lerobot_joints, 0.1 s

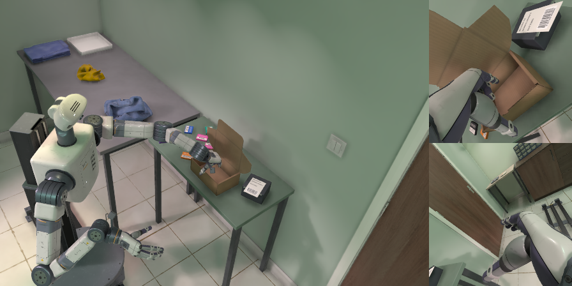R joints -3 29 12 144 17 -65 100, 502 -280 961, 77 58 -28, 60 -80 -2, 96, tips 15 -12 123, 21 106 124, 4 106 125, -13 107 122, -28 104 102. L joints 81 19 -66 72 33 -115 69, 667 201 932, -17 20 -97, -75 -66 0, 67, tips 15 9 124, 16 -104 125, 6 -44 82, -10 -39 77, -21 -38 76. Torso joints 573. Base. Camera 746 -1158 2242, -4 77 -64, 99 13 9
{"right_j1.pos": -2.7, "right_j2.pos": 29.2, "right_j3.pos": 11.7, "right_j4.pos": 143.8, "right_j5.pos": 17.3, "right_j6.pos": -65.4, "right_j7.pos": 100.1, "right_grip.pos": 100, "right_thumb_x.pos": 14.9, "right_thumb_y.pos": -12.0, "right_thumb_z.pos": 123.1, "right_index_x.pos": 21.1, "right_index_y.pos": 105.6, "right_index_z.pos": 124.2, "right_middle_x.pos": 3.9, "right_middle_y.pos": 106.3, "right_middle_z.pos": 125.3, "right_ring_x.pos": -12.6, "right_ring_y.pos": 106.7, "right_ring_z.pos": 121.6, "right_little_x.pos": -28.1, "right_little_y.pos": 104.4, "right_little_z.pos": 102.2, "left_j1.pos": 81.4, "left_j2.pos": 19.4, "left_j3.pos": -65.7, "left_j4.pos": 71.8, "left_j5.pos": 32.9, "left_j6.pos": -115.3, "left_j7.pos": 68.9, "left_grip.pos": 70, "left_thumb_x.pos": 14.9, "left_thumb_y.pos": 8.6, "left_thumb_z.pos": 124.1, "left_index_x.pos": 15.8, "left_index_y.pos": -103.5, "left_index_z.pos": 124.5, "left_middle_x.pos": 5.8, "left_middle_y.pos": -43.6, "left_middle_z.pos": 82.2, "left_ring_x.pos": -10.2, "left_ring_y.pos": -39.5, "left_ring_z.pos": 77.4, "left_little_x.pos": -20.8, "left_little_y.pos": -38.1, "left_little_z.pos": 76.2, "t1.pos": 573.1, "forward.pos": 0.0, "left.pos": 0.0, "turn_left.pos": 0.0}

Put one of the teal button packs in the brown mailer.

{"right_j1.pos": -2.7, "right_j2.pos": 29.2, "right_j3.pos": 11.7, "right_j4.pos": 143.8, "right_j5.pos": 17.3, "right_j6.pos": -65.4, "right_j7.pos": 100.1, "right_grip.pos": 100, "right_thumb_x.pos": 14.9, "right_thumb_y.pos": -12.0, "right_thumb_z.pos": 123.1, "right_index_x.pos": 21.1, "right_index_y.pos": 105.6, "right_index_z.pos": 124.3, "right_middle_x.pos": 3.9, "right_middle_y.pos": 106.3, "right_middle_z.pos": 125.3, "right_ring_x.pos": -12.6, "right_ring_y.pos": 106.7, "right_ring_z.pos": 121.6, "right_little_x.pos": -28.1, "right_little_y.pos": 104.4, "right_little_z.pos": 102.2, "left_j1.pos": 81.4, "left_j2.pos": 19.4, "left_j3.pos": -65.7, "left_j4.pos": 71.8, "left_j5.pos": 32.9, "left_j6.pos": -115.3, "left_j7.pos": 68.9, "left_grip.pos": 75, "left_thumb_x.pos": 14.9, "left_thumb_y.pos": 11.9, "left_thumb_z.pos": 123.4, "left_index_x.pos": 15.1, "left_index_y.pos": -105.9, "left_index_z.pos": 123.6, "left_middle_x.pos": 5.8, "left_middle_y.pos": -43.6, "left_middle_z.pos": 74.2, "left_ring_x.pos": -9.5, "left_ring_y.pos": -39.9, "left_ring_z.pos": 67.6, "left_little_x.pos": -20.8, "left_little_y.pos": -39.1, "left_little_z.pos": 61.2, "t1.pos": 573.1, "forward.pos": 0.0, "left.pos": 0.0, "turn_left.pos": 0.0}
